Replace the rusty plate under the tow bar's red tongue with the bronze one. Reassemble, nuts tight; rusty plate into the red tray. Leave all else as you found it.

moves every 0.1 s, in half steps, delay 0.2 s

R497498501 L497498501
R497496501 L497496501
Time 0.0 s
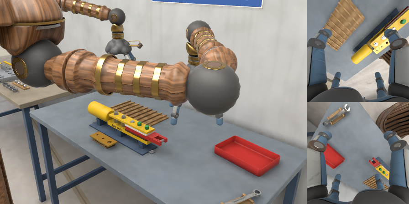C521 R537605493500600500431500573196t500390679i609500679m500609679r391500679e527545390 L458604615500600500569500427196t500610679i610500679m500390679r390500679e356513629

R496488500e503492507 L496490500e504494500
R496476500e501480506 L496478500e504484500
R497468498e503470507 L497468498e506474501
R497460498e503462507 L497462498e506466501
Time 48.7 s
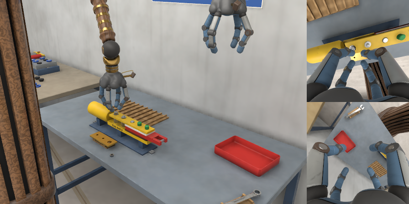C521 R564548509500600500430500572102t500439679i561500679m500561679r439500679e556488405 L453636582500600500594500466033t500526678i526500679m500473679r473500679e420483634

L497512515501534498500e490514505
L496512507500516500500e492514505
L496508502
hold
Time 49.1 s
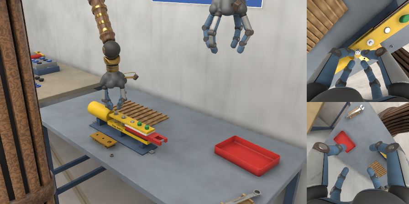C521 R564548509500600500430500572102t500439679i561500679m500561679r439500679e556488405 L453638587500600500576500435033t500526678i526500679m500473679r473500679e415484636

hold
hold
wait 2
L498506499
L500514500
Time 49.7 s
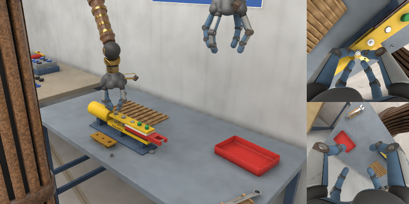C521 R564548509500600500430500572102t500439679i561500679m500561679r439500679e556488405 L453639587500600500576500435033t500526678i526500679m500473679r473500679e415485636

L500522500e500526500
L500526500e501532498
L500522500e501526498
L500514500e501518498
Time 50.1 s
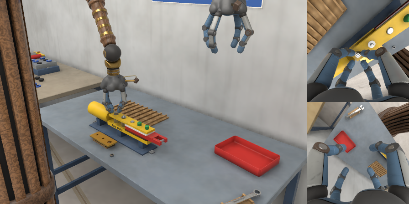C521 R564548509500600500430500572102t500439679i561500679m500561679r439500679e556488405 L454644587500600500576500435033t500526678i526500679m500473679r473500679e415490636

L497508498
hold
hold
L497500501500498500500t500498500i497500500m500503500r503500500
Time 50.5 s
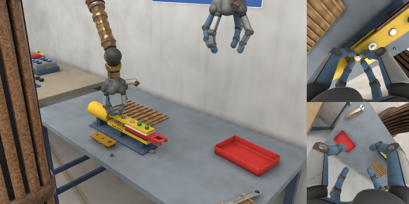C521 R564548509500600500430500572102t500439679i561500679m500561679r439500679e556488405 L454646587500600500576500435033t500526678i526500679m500473679r473500679e415492636

L497500501500496500500t500496500i494500500m500505500r505500500
L498498499500494500500t500496500m500505500
Lt500496501i494500500m500505500r505500500
L497500501500496500500t500496501i494500500m500506500r505500500
L497500501501494498500t500495500i494500500m500506500r505500500
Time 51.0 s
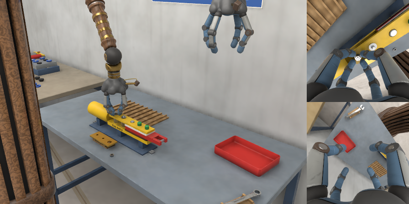C521 R564548509500600500430500572102t500439679i561500679m500561679r439500679e556488405 L454646587500600500578500437025t500522679i521500679m500478679r478500679e414493637

L496500500501494498500t500494500i494500500m500506500r505500500
L496500500500488500500t500494499i498500499m500501499r501500499
L496500500500452500500t500497500r500500499
L496502500500412500500t500495497i490499495m500510495r509500495
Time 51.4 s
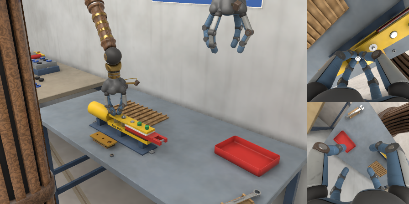C521 R564548509500600500430500572102t500439679i561500679m500561679r439500679e556488405 L454645587500600501580500440016t500517679i517501680m500482680r481500680e413493637

L496500500500396500500t500491494i483499491m499517491r515500492
L496500500500394500500t500488492i480499489m497523488r519500490
L497500498499392497500m495521488
L498500496501392498500i483497490m494520489r519501490
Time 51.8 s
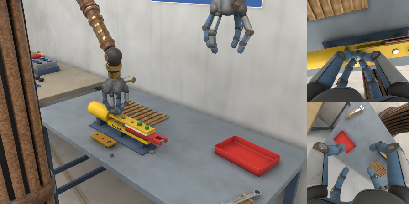C521 R564548509500600500430500572102t500439679i561500679m500561679r439500679e556488405 L454646587499600500600501502013t500515679i514502679m503483679r483499678e398506641

L498500496500392500500m493519489
L498500496500394500500
L500500496501394498500
L500500496501392498500
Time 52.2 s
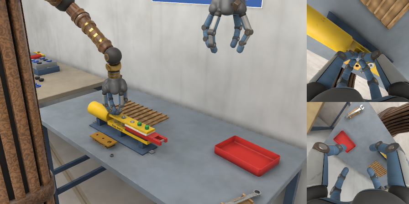C521 R564548509500600500430500572102t500439679i561500679m500561679r439500679e556488405 L454646587499600500567500575012t500515678i513502679m503484679r483500679e382521640

L500500496501392498500i483496490m492519489
L502500497500394500500
L502500497500394500500
L503500499501392498500
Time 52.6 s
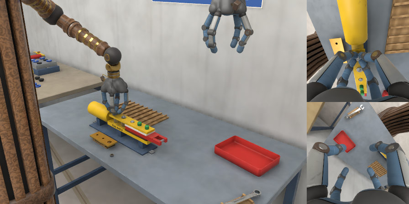C521 R563548509500600500430500572102t500439679i561500679m500561679r439500679e556488405 L453645587499600500501500600012t500515678i514502679m503484679r483500679e371534636

L503500499501392498500
L503500499501392498500i484496491m491519489r519500489
L502500501501392498500
L503500502501394498500
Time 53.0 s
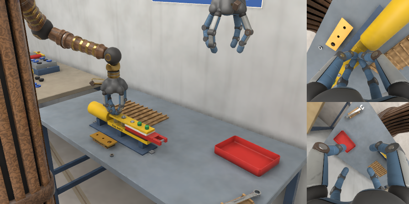C521 R564548509500600500430500572102t500439679i561500679m500561679r439500679e556488405 L453645587499600499421500561012t500515679i513501679m502484679r483500679e357555622

L502500504502394501500
L501500503502392501500i485498491r520498488
L500500504503392499500
L500500504503392499500i485500491r520496488
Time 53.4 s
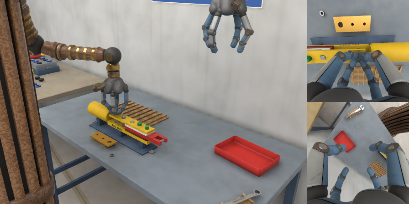C521 R564548509500600500430500572102t500439679i561500679m500561679r439500679e556488405 L454645586499600499400499494013t500516679i513499679m500484679r483502679e352568609

L498500503503392499500
L497500505503392499500
L497500505502392501500
L496500502502394501500i486501492m495519489r521495488
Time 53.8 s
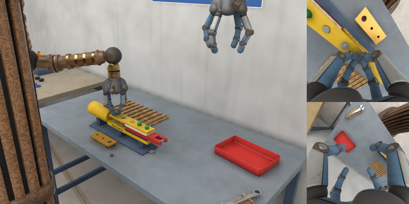C521 R564548509500600500430500572102t500439679i561500679m500561679r439500679e556488405 L454645586500600499445499416013t500516679i513500679m499484679r482502679e350586583

L494500501502394501500
L494500501502394501500
L494500501502394501500
L494500498502394501500
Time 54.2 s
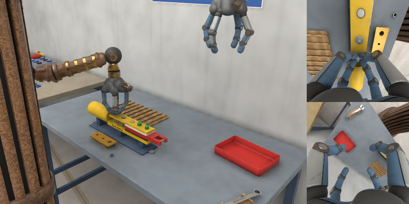C521 R564548509500600500430500572102t500439679i561500679m500561679r439500679e556488406 L454645587500600499524499403013t500515678i513500679m500483679r482501679e354594563

L494500498502396501500
L494500498502398501500
L495500497500402500500e518508464
L495500497500406500500
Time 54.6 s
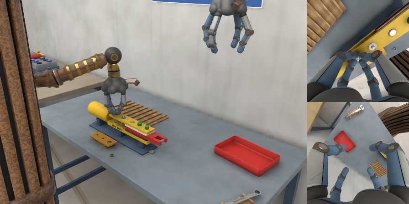C521 R564548509500600500430500572102t500439679i561500679m500561679r439500679e556488406 L454645587500600500582500443013t500515678i513501679m500483679r482501679e357596555

L496500495500434500500
L498500496500474500500i487500493m493519489r522496487
L498500496500496500500
hold
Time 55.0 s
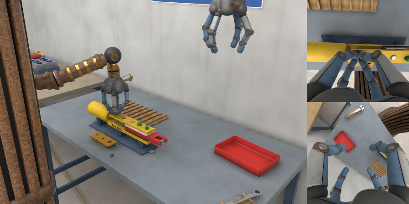C521 R564548509500600500430500572102t500439679i561500679m500561679r439500679e556488406 L454645587500600500600500508013t500515678i513501679m500483679r482501679e359597549

Lt500489494i488500494m496517491r520496489
L498500496500504500500t500495497i495500497m497508496r509498495
L498500496500506500500t500501500i500500499m499500500r499500500
L498500496500506500500i501500500m500499500e502498508
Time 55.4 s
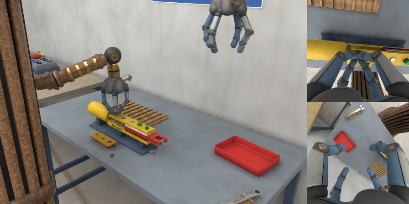C521 R564548509500600500430500572102t500439679i561500679m500561679r439500679e556488406 L454645587500600500600500508013t500515678i514501679m501483679r482500679e359597549

L498500496500508500500t500502500i501500500m500498500r498500500e499498513
L498500496500538500500t500502500i502500500r498500500
L497500498500576500500t500504499i503500499m499497499r496500499
L497500498498598499500t500505500i508500499m499495499r496499500
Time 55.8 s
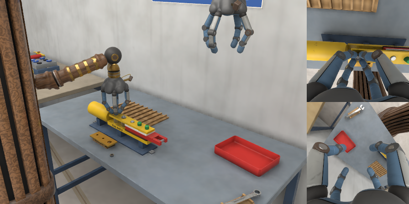C521 R564548509500600500430500572102t500439679i561500679m500561679r439500679e556488406 L454645587500600501600500501018t500518679i516500680m501481680r481501679e358597551

L498500499498606499500i508500499e489490543
L497500501500606500500i506500500m499497500
L496500502500606500500i501500500
L497498501498606499500
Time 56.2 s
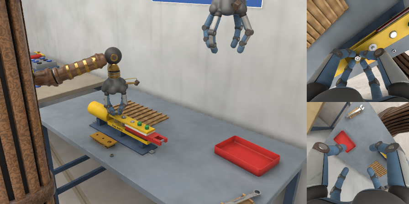C521 R564548509500600500430500572102t500439679i561500679m500561679r439500679e556488406 L454645587500600500573500432027t500523679i524500678m500477679r477500679e355595559

L496498500498606499500
L497500501498606499500
L497500501498606499500
L496498500498606499500
